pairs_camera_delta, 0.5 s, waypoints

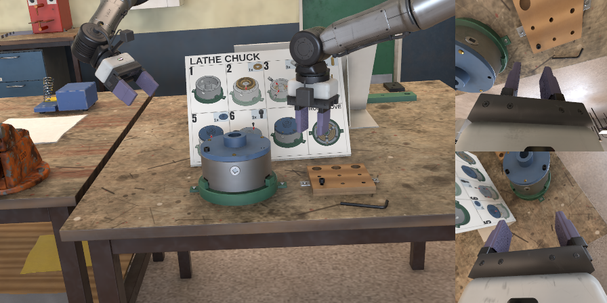R -206 -141 1229, 72 69 -9, -42 34 -84, 80. L 184 -54 1117, 6 94 34, 83 15 -54, 36. Base. Camera 499, -7 -94 -34

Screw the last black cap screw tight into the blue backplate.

R: position x=-1 y=-1 z=+1 rotation rx=+0.1 ry=+0.0 rz=+0.0 | L: position x=+23 y=+81 z=+20 rotation rx=-1.3 ry=-20.9 rz=-8.0 | base forward=+0 left=+0 turn_left=+0.0
